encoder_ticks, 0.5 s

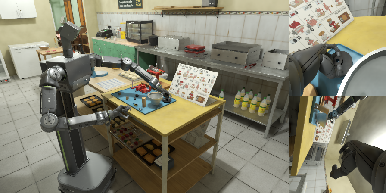R joints 27 45 -58 105 -102 -15 87, 552 -79 125, 97 17 -19, -7 89 45, 26, tips 13 13 91, 13 66 91, 6 37 62, -8 34 55, -18 33 50. L joints 77 45 -113 52 70 -22 77, 674 413 10, 21 -27 -94, -79 -61 0, 10, tips 14 -23 90, 26 -56 91, 5 -37 55, -8 -33 50, -18 -33 45. Torso joints 802. Base. Camera 1056 -1084 765, -33 84 -42, 93 35 -3
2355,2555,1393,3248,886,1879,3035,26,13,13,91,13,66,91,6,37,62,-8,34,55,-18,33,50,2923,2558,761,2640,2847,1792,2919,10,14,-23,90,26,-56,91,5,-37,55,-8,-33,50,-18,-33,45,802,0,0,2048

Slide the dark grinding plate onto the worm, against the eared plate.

2353,2556,1396,3250,888,1880,3032,26,13,13,91,13,66,91,6,37,62,-8,33,56,-18,32,49,3003,2607,738,2732,2833,1742,2938,3,15,-27,90,15,-49,92,5,-37,58,-8,-34,52,-18,-33,48,802,0,0,2048
